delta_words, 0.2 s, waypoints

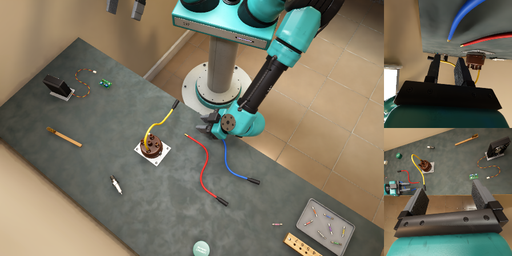R -235 637 691, -29 59 -75, -87 16 46, 94. L 25 876 395, -74 62 27, -36 -2 -93, 32. Camera 938, -2 92 40, 100 2 0

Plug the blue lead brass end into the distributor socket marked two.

R right 0 L right 1 down 5 away 1 tipaway 1 ccw 1
